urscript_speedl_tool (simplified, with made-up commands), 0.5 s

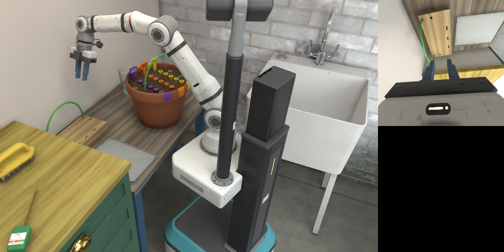R -469 721 1296, -19 93 -32, 88 1 -48, 30. Base. Camera 1046, 1 61 79, 100 -1 0

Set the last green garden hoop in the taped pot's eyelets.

speedl(in_tool([-0.082, -0.121, 0.166, -0.05, -0.01, -0.10]), a=5)
rq_move(186)
set_base([0.000, 0.000, 0.000])
